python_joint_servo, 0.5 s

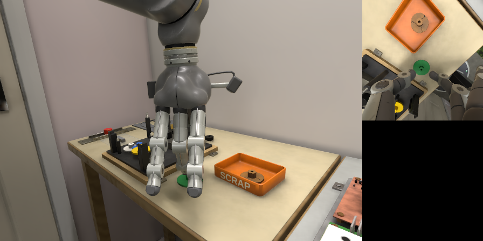R joints -43 49 -87 123 33 79 64, 456 -165 853, 0 0 -100, -92 -40 0, 32, tips 0 -29 176, 30 124 157, 0 27 178, -30 122 159. Torso joints 625. Camera 138 -383 1028, 79 56 -25, 57 -82 -7
arm.servo_j([-0.758, 0.857, -1.510, 2.139, 0.570, 1.380, 1.109])
arm.gripper.move(0.032)
arm.move_thumb(0.000, -0.029, 0.176)
arm.move_index(0.030, 0.124, 0.157)
arm.move_middle(0.000, 0.027, 0.178)
arm.move_ring(-0.030, 0.122, 0.159)
torso.move(0.625)

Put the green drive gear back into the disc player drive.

arm.servo_j([-0.732, 0.885, -1.463, 2.155, 0.633, 1.342, 1.096])
arm.gripper.move(0.036)
arm.move_thumb(0.000, -0.031, 0.176)
arm.move_index(0.030, 0.125, 0.157)
arm.move_middle(0.000, 0.029, 0.178)
arm.move_ring(-0.030, 0.126, 0.155)
